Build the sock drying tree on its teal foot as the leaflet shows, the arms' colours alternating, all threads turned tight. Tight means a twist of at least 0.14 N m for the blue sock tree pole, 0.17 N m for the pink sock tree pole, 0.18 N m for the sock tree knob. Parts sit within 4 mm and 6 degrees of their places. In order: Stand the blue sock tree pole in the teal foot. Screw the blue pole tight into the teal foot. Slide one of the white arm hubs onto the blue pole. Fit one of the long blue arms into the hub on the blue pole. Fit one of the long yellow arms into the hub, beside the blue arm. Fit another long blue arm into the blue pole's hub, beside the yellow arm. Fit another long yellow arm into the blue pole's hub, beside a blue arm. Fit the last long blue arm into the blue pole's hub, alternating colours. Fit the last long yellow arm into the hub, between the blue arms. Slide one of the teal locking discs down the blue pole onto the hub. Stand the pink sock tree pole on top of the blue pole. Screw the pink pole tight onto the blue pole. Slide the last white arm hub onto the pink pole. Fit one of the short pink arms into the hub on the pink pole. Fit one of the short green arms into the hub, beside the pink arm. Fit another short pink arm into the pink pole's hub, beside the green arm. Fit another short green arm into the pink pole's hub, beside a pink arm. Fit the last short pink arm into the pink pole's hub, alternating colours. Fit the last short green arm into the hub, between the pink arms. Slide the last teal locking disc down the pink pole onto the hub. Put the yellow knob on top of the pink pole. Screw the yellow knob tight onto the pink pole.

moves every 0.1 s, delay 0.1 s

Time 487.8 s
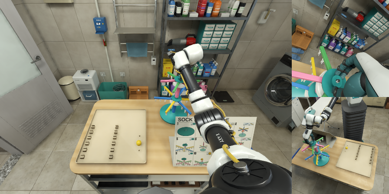C542 R549607420495600502527499596024t514523624i524563626m506562626r490543556l478542550e554596324 E470542

Rt500493499i500511499m500511499r500499501l500499501
Rt501491500i500512500m500513500r500499502l501497503
R500498498t501497500i500508500m500509500r500498506l500499504
Rt501501500r500499504l500499503
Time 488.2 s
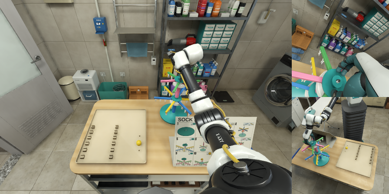C542 R549607420495600502527499596044t515516624i524575626m506574625r490542557l478540552e554596324 E470542

R500496498t500503500r500499506l501499505
R500491498r500499505l501499504
R499481498r500499503l501500504
R499465499r500500502
